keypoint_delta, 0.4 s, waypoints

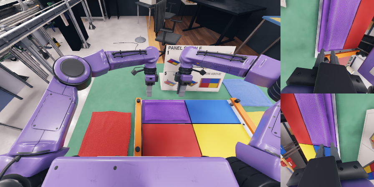R 241 459 329, 0 89 -46, 0 46 89, 22. L 51 459 329, 0 89 -46, 0 -46 -89, 22. Base. Head 0 54. Camera 560, 0 81 58, 100 0 0

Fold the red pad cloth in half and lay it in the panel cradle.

R432462468500522535501511553 L433461469500522534499511551 B500500500
